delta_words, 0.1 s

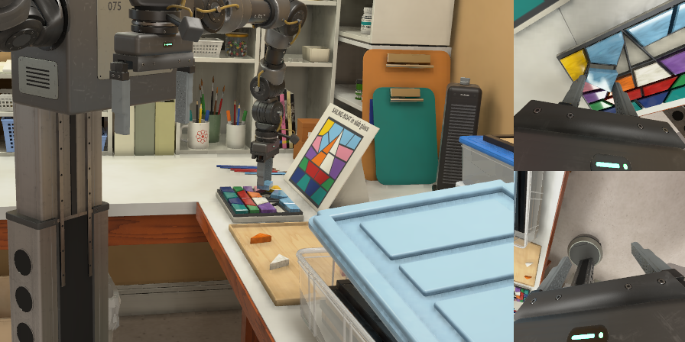R -135 205 1039, 0 100 0, -59 0 -81, 110. L 51 602 2202, 0 100 0, -37 0 -93, 50. Base. Camera 673, 1 25 97, 100 -5 0

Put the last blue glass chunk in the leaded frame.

R right 0 L left 1 down 1 tipaway 0 close 10 B500500500
